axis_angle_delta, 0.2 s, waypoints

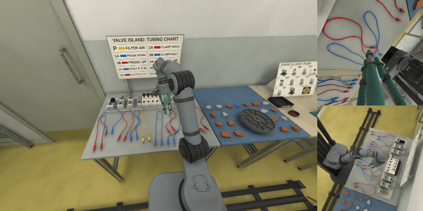R 497 52 105, -41 -16 -90, -11 -97 22, 28. Base. Head -5 44. Camera 22 162 631, 72 -6 -69, -9 -100 0

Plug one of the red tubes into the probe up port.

position: -1.2 -0.3 -2.0; rotation: -0.42 0.83 0.37 8.2
